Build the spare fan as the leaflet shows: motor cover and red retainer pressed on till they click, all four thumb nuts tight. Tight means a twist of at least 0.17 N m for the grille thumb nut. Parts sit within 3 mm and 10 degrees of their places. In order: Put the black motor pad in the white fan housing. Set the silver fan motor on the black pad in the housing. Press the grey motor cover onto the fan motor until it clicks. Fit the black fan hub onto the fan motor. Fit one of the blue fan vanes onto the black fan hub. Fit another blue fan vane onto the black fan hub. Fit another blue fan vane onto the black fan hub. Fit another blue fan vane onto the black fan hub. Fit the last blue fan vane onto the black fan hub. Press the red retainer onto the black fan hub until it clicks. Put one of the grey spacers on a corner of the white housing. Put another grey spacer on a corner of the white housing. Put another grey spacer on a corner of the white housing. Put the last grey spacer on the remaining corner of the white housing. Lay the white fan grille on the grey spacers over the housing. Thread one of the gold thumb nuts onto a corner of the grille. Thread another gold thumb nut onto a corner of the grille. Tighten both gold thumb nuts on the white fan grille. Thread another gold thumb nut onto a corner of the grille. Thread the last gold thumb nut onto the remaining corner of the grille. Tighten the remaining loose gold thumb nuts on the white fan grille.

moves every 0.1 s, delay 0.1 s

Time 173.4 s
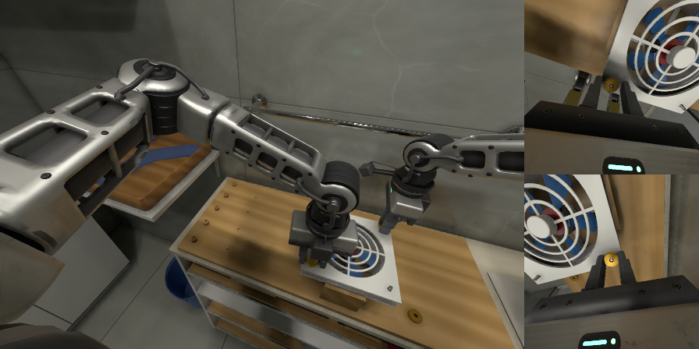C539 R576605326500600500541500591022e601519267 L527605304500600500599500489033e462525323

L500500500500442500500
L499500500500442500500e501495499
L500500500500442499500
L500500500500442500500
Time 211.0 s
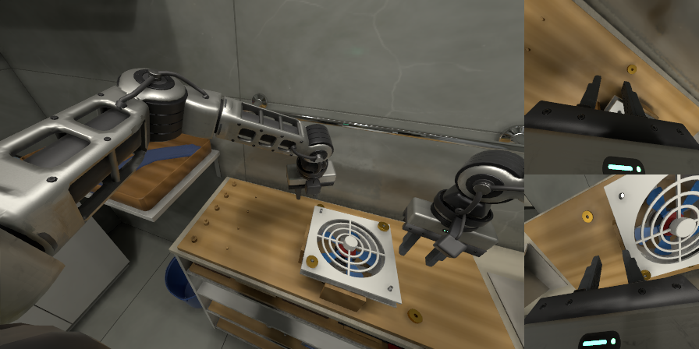C539 R580601303500600500408500540037e616517249 L535605354509595529599488506037e460528324

R502521476500447500500 L536510521505488499500
R501522475500447500500e510518485 L521517513501493500500
R501523474500449500500 L507523505497497501500
R501524476500456500500e508518485 L500522501495499502500
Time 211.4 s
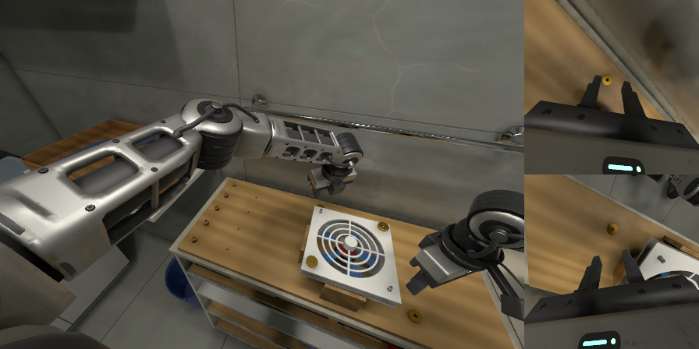C539 R581611292500600500407500463037e621523242 L547612361504594533597488521037e480537318

R500523480500466500500e506519488 L499517500496500501500
R500517488500481500500e503513494 L500512500497500501500
R500511496e500508500 L500508500498500501500
R500506500e500503501
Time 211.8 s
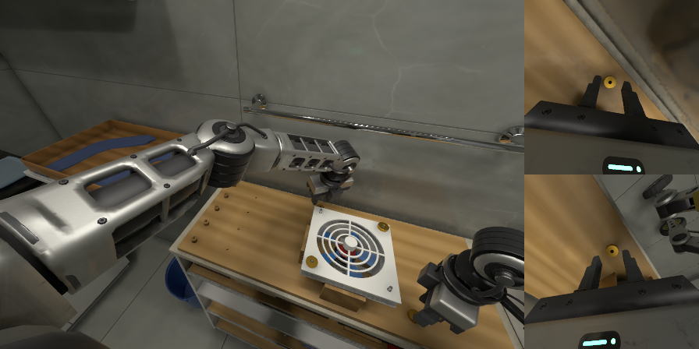C539 R581619285500600501430501428037e623530237 L547619361502596528597491523037e485543315

hold
hold
hold
R500507500 L500508501
R499514500 L500514501
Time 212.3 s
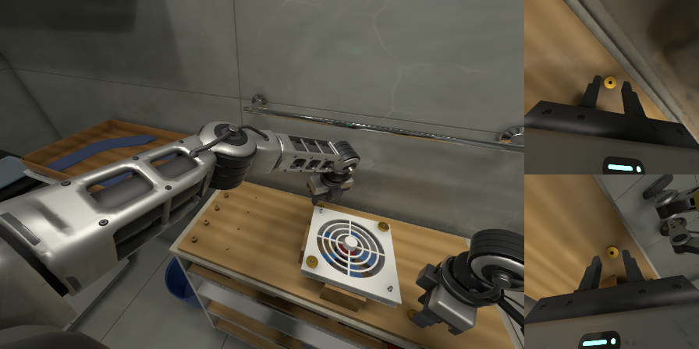C539 R581620285500600501430501429037e623531237 L547619361502596527597492522037e485544315

R499516500 L501516500
R500514500 L501513500
R500508500 L501508500
hold
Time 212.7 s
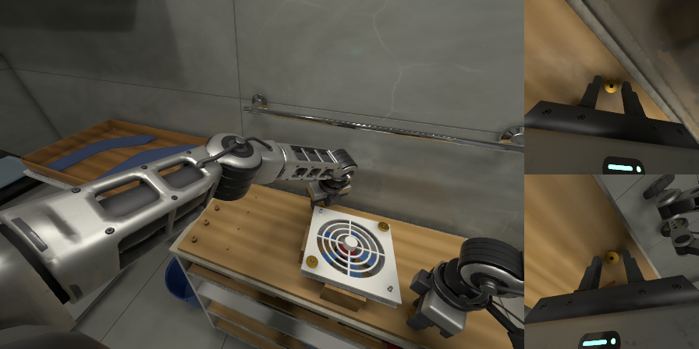C539 R581626285500600500430500429037e623534239 L548625361502596527597492522037e488548312

hold
R500500500500500500482 L500500500500500500482
hold
hold
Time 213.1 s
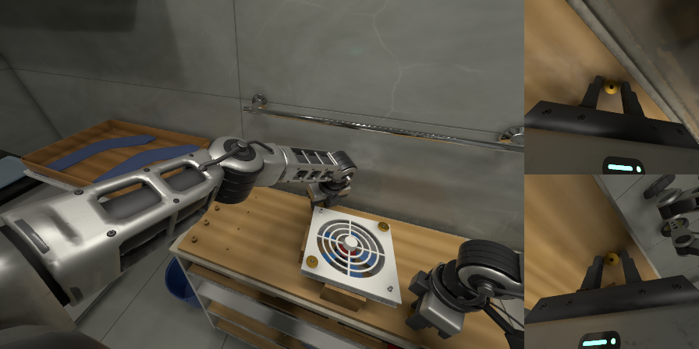C539 R581627285500600501430501429024e623534239 L548626362502596527597492522023e488549312

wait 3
R500496500 L500495500
R500491500500498500500 L500490500
R499484501500486500500 L500485500
R498479501500473500500 L500483500
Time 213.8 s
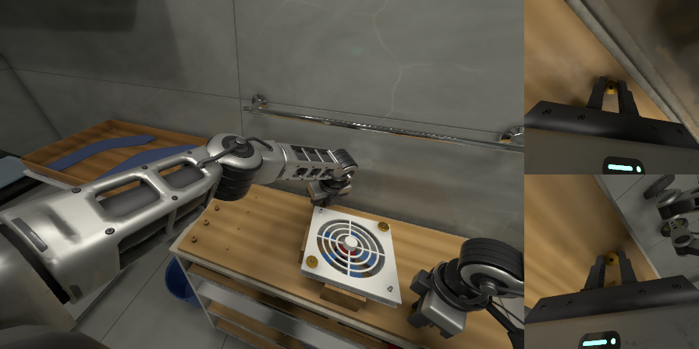C539 R581625285500600500431500428024e623533239 L548624361502596528597492522023e487547313

R497475501499462500500 L500479501503500499500
R495474501499454500500e499482500 L500477500507501497500
R493475502500451500500 L500475500508502497500
R491478502500451500500 L498475499507499498500
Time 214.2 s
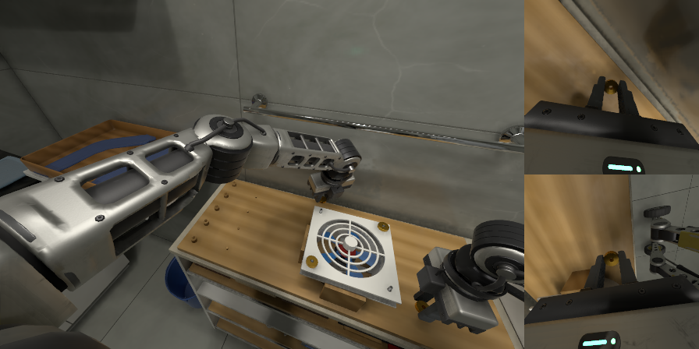C539 R580615285500600500478500403024e623527238 L548615362504594532597489521023e483540316

R489480503500451500500 L488483494504487499500
R487481504500450500500 L478493487501473500500
R485481505500450500500e494488510 L472498483498460501500
R483483505499451500500e492489514 L471498481497452501500
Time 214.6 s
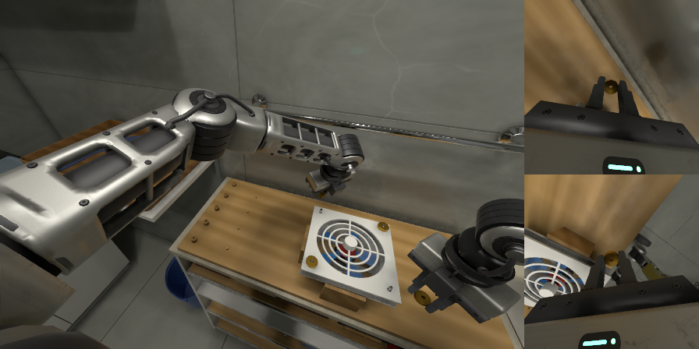C539 R575605287500600501550501413024e622523239 L543608359499592539591485539023e478533319

R481485506500452500500e491490515 L472498480497449501500
R480487506500454500500 L474497479497449500500
R481494506500461500500 L477496478498449499500
R483502505500471500500 L479495478498449499500
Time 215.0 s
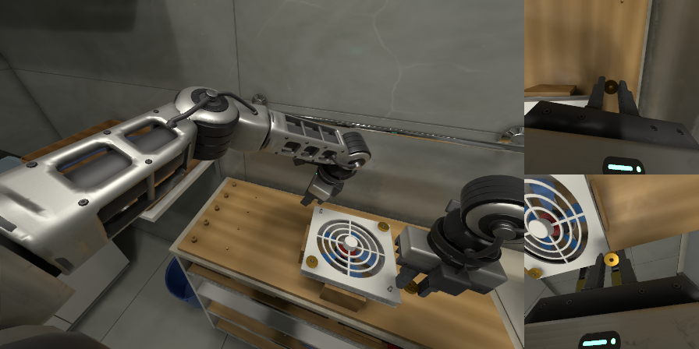C539 R567599289500600500595500468024e618518245 L531607350474593524541488591023e479533319

R490507503500484500500 L482494477497449499500
R497507502 L485491478498449499500
R500505500 L489488477499449498500
R500502500500500500500e500500500 L492487478499449498500e476492508
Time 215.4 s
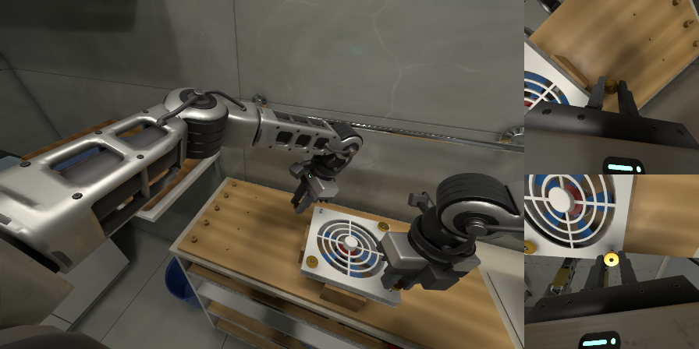C539 R562600290500600500600500496024e616520250 L523604340467594497466491594023e475533320

R500500500e500498500 L496485479499448498500
L501483480500448497500
L509482484501449497500
L516484489501449498500
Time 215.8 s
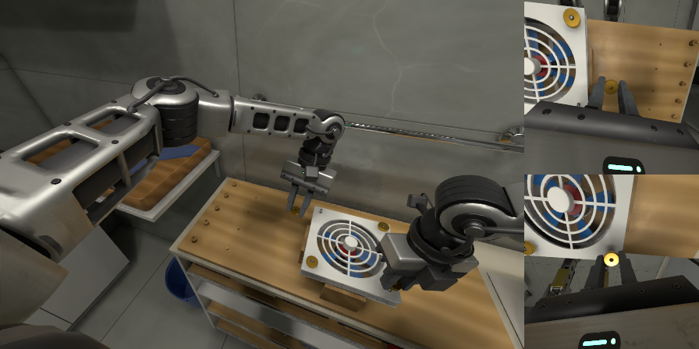C539 R562601291500600500600500496024e616519250 L521597331482595476410494543023e463530323

L523491499501449498500
L527499509501449498500
L528505515502449498500
L527509518502451499500
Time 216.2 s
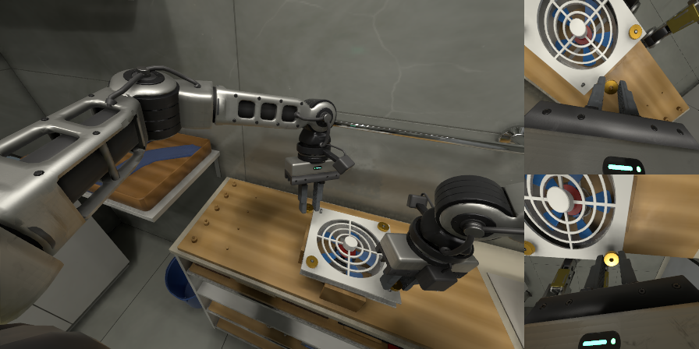C539 R562601291500600500600500496024e616519250 L530593330507596473405497468023e459528324

L524511518502460500500
L520512516502471500500
L511511510502484500500
L503509503
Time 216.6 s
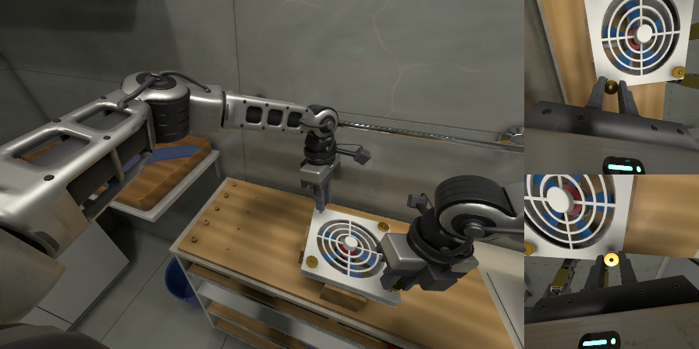C539 R562601291500600500600500496024e616519250 L541598337520597484441499420023e463529324

L500505500500499499500
hold
hold
hold
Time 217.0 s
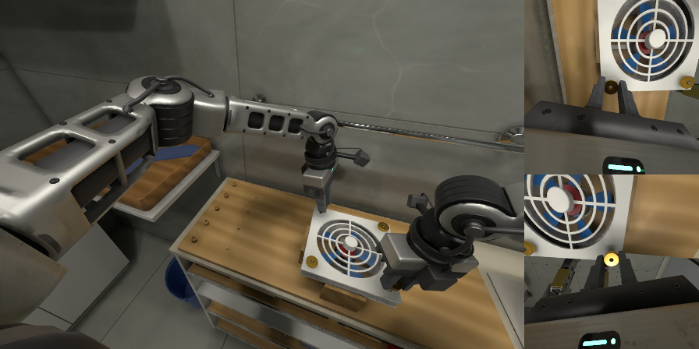C539 R562601291500600500600500496024e616519250 L541600338522597486445500417023e463530324

R500501499 L500501500
R501502498 L500502499
R501505499 L500505499
R500507500 L500507500
R500508500 L500508500
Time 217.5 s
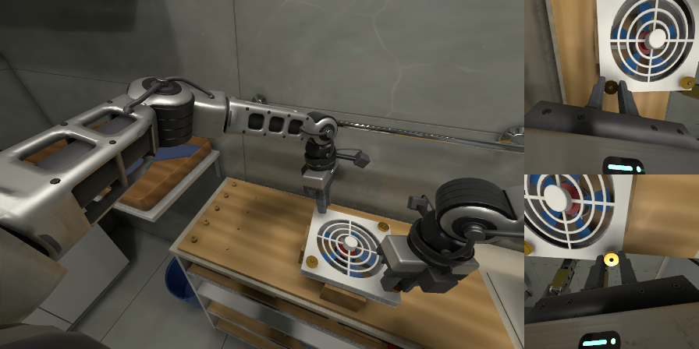C539 R563602290500600500600500496024e616520250 L541601338522596486445500417023e463531324

R500508500 L500507500
R500505500
hold
L500501500
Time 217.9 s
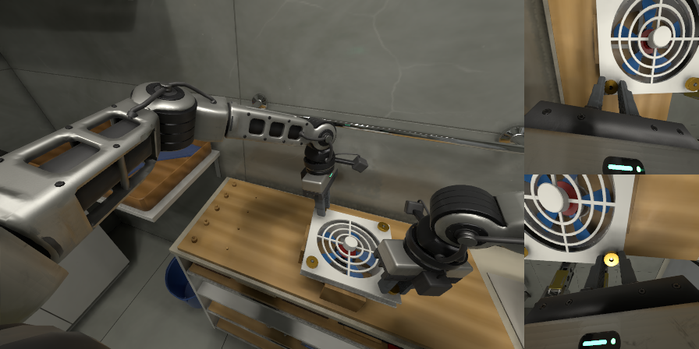C539 R563605290500600500600500496024e616521251 L541604338522596486445500417023e463532324

hold
R500502499500504500500 L500501500500500500510
R500502500500523500500
R500502500500543500500 L499501500502500502500
R499502500500553501500e500500500 L498501501508500513500
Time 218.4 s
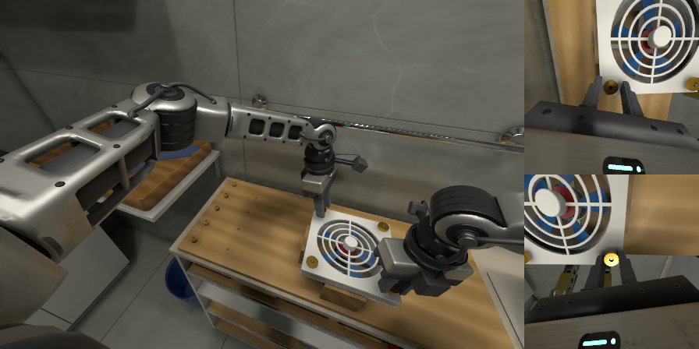C539 R563605290500600500598500482024e616522251 L541604338522596485445500417033e463532324

R499502500500556501500 L497501502514500521486
R499502500500556501500 L498500503511500516500
R499502500500555500500 L497500502504502506500
R499502500500555500500e499500501 L498499501501509501500
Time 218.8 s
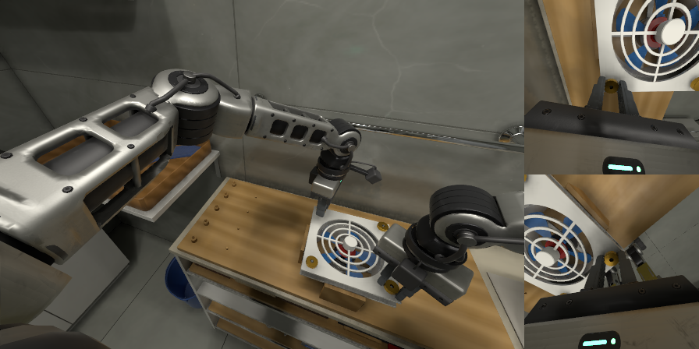C539 R562605291500600500555500416024e616522251 L540604339501600499445500417023e473528321

R500502501500556500500 L498499501500519501500
R500502501500556500500 L498499501500535500500
R500502501500556500500e500501501 L498499502500548500500
R500502501500556500500 L498500502500553500500
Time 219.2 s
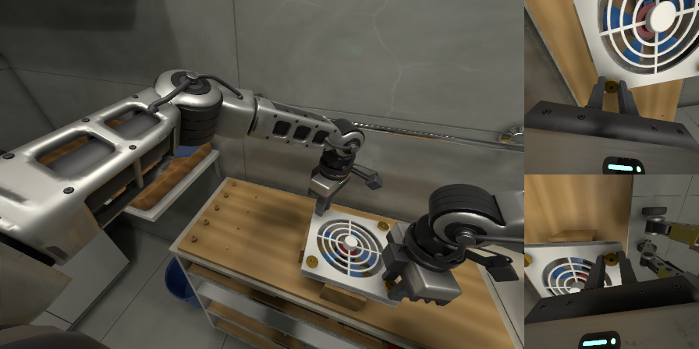C539 R562605291500600500475500403024e616522251 L540604338500600500422500437023e473528321

R500502501500555500500 L499500502500555500500
R500502501500555500500e500501500 L499499502501555500500
R500501501501556500500 L500499503500555500500e500501500
R500501500500556500500 L500499502500555500500
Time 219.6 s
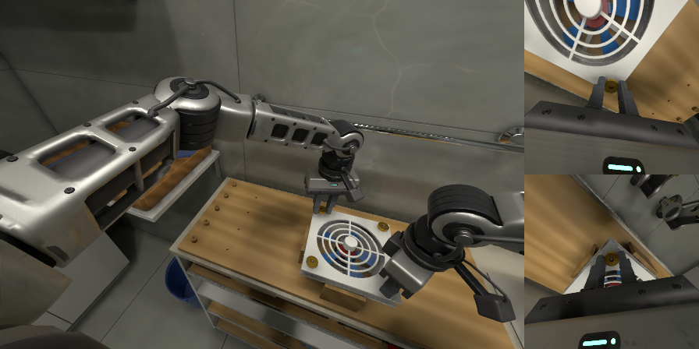C539 R562605291500600500412500453024e616523251 L540604338500600500401500512023e473530321

R501501500500555500500 L501500502500555499500
R501501500500555500500 L501500501500555499500
R501501500500555500500e501501499 L501500501500555499500
R501501500500555500500 L502500500500555499500
